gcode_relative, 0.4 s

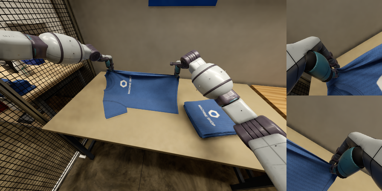R 973 -136 191, 21 0 -98, 98 0 21, 0, tips 21 45 154, 29 65 155, 7 63 154. L 975 450 193, 21 -1 -98, -98 0 -21, 0, tips 21 -46 154, 32 -65 156, 6 -63 154. Base. Head 10 42. Camera 218 15 600, 73 13 -67, 17 -98 0

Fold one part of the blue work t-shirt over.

T1 G91 G1 X0.3 Y1.5 Z16.6 A0.1 B-1.3 C-0.1 S0.6
T2 G91 G1 X1.4 Y0.0 Z16.7 A0.2 B-1.5 C0.1 S0.0
T2 M100 (middle) -0.2 0.9 -0.6
